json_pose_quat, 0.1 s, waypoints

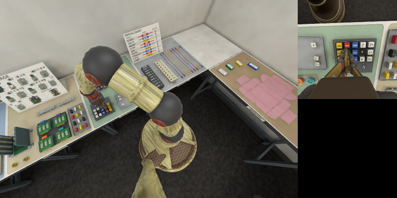R 523 240 70, 0 0 -100, 11 99 0, 0. Camera 27 156 885, 35 -28 -89, -62 -79 0
{"arm": {"position": [0.523, 0.240, 0.070], "rotation": [0.000, -0.057, -0.998, 0.000], "gripper": 0.000}}

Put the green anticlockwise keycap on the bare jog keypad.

{"arm": {"position": [0.523, 0.240, 0.066], "rotation": [0.001, -0.057, -0.998, 0.002]}}
